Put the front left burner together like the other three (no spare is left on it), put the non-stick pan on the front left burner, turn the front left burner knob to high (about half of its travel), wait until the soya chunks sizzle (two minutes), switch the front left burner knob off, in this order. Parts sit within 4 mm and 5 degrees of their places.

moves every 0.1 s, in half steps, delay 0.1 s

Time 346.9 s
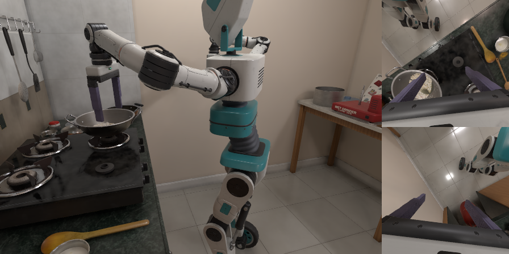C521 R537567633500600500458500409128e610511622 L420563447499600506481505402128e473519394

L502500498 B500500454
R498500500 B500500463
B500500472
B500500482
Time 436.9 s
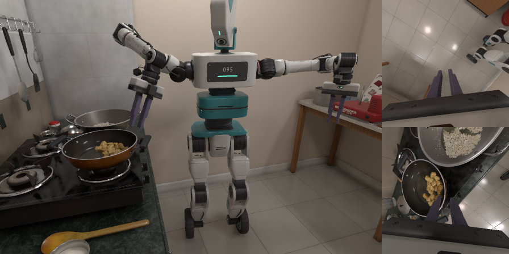C521 R441578452469591472567542561028e420495528 L653592485498600498418500558020e676535558

R562444550509500491515 L410524450477504523500
R575460560512500486500 L404526447475506526500
R583476569516500482511 L404524447475506526500
R587490570519500479500 L402524447475506524500
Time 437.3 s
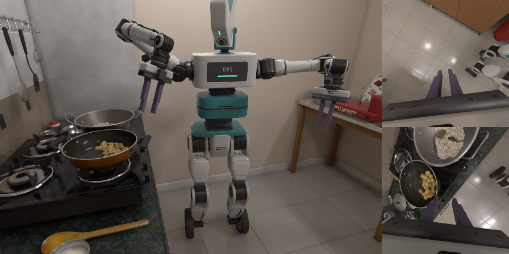C521 R454567462475594477570534563043e422490533 L634597476483597483421497561020e676535556

R589500572521500477510 L402522447475506524500
R589504572521500477500 L404522447475506526500e496494474
R585502569521500477505 L404522447473506526500
R569502557518500481500 L404520447473506526500
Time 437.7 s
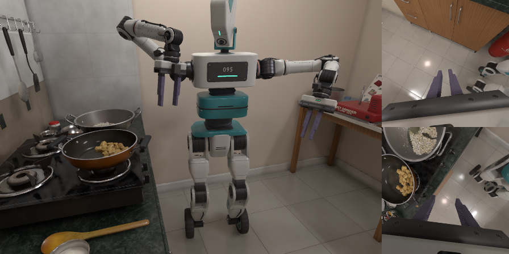C521 R473565477490599490574514566064e424488533 L613602464465588468424494565020e675535550

R550502541512500486500 L404522449475506526500
R527502520507500491500 L405520447475506524500
R509500507 L405520447473504524500e481508436
L406518449473504524500
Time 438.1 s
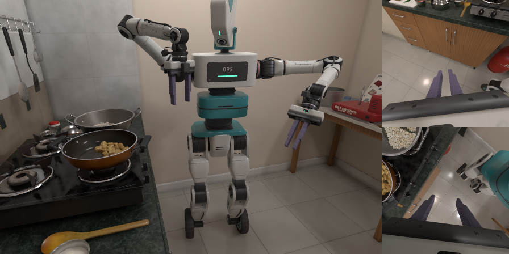C521 R484565486499600498574501567069e425487532 L595606455451576457428492569020e673536539

R500500500502500500500 L406518451475506524500
L408518453475506524500
L411518456477506523500
L430514464481504521500
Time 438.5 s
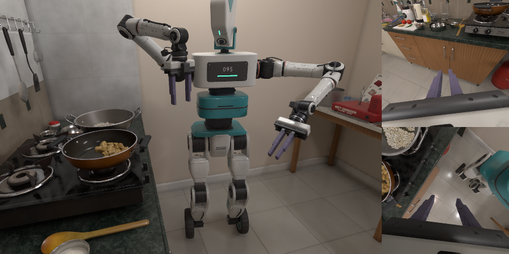C521 R484565486500600500574500567069e425487532 L572610443436555446433494574020e667544525

L451510471484502514500
L475506483491502507500
L493502493496500503500
hold
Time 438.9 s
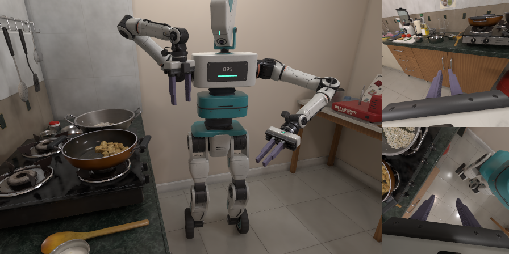C521 R484565487500600500574500567069e425487532 L560613437429541443436494577020e662559521

hold
hold
hold
B500500497
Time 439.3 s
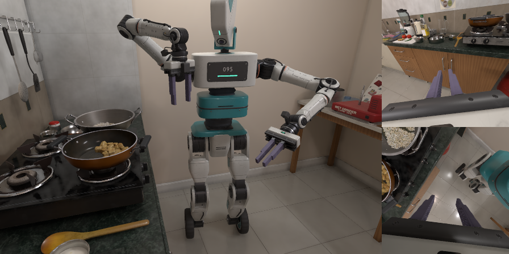C521 R484565487500600500574500567069e425487532 L560613437429541443436494576020e662560521

L500500500 B500500485
B500500468
R496500501 L496498499 B500500453
B500500442
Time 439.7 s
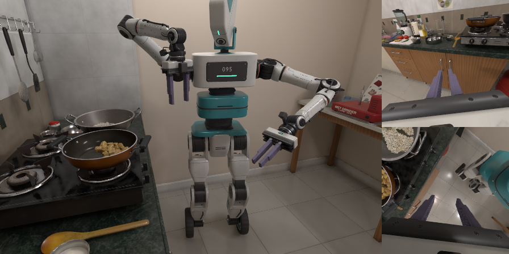C521 R481565489500600500577500563069e423487537 L554613436426541446439494579020e659560516

L498500500 B500500435
B500500435
B500500440
L500500500 B500500450
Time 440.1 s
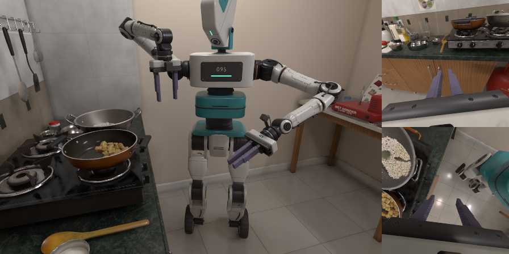C521 R466565501501600500588500548069e419487559 L529613435418541461455495589020e647560494

B500500464
L502500500 B500500481
R502500500 L504500499
R502500498 L504500499
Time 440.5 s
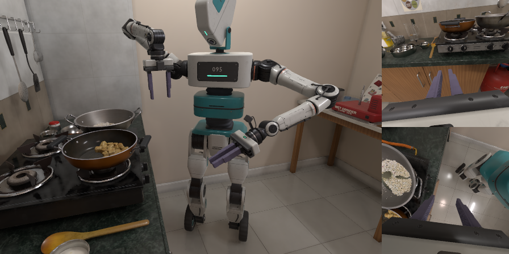C521 R459565510501600499593500538069e419487573 L513613437414541470465495594020e638560482

hold
hold
hold
L475506497497502507503
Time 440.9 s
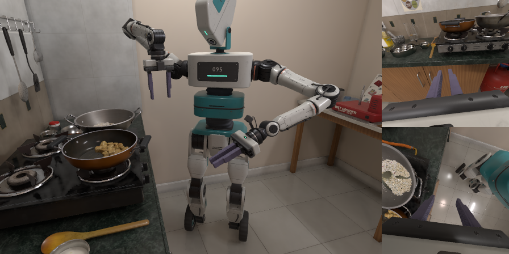C521 R459565509500600500593500538069e419487572 L514613437414541470465495594020e638560482

L447512494494502513508
L420518491491504520500
L407520489489504524508
L401520488488504526500
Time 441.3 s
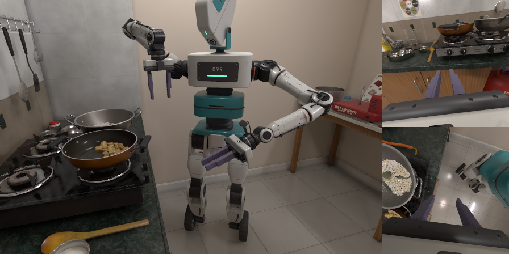C521 R459565509500600500593500538069e419487572 L506614436411534471467495594028e631570481

L401520488488504526504
L402520490487504524500
L406522489489504524500
L424518491491504520500e404534506
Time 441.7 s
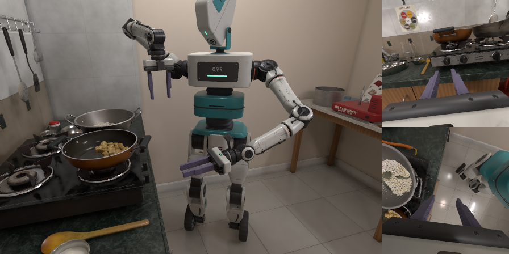C521 R459565509500600500593500538069e419487572 L482619433405512472472498596037e610583479

L447510494494502513500e429524510
L473506498497500507500e463512507
L492502499498500502503
hold
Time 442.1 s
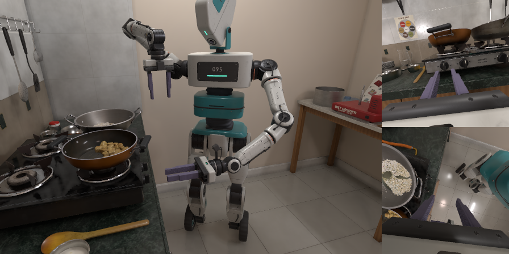C521 R459565509500600500593500538069e419487572 L470622432403500474474500597037e594588481

hold
hold
hold
hold
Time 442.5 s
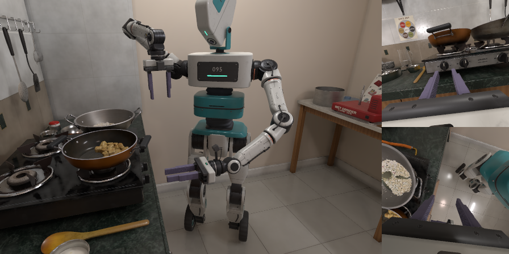C521 R459565509500600500593500538069e419487572 L470622432403500474474500597040e594588481

L478498491
L455498482500498500500
L438498479
L436498479
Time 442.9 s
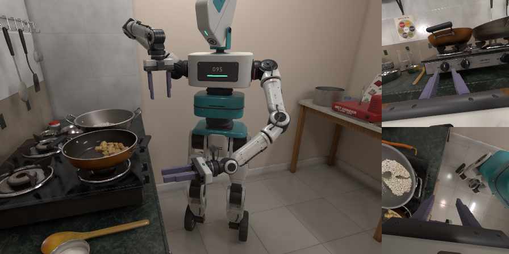C521 R459565509500600500593500538069e419487572 L465622430403500474474500597040e588587480

L447498483
L464500489
L483500494
hold
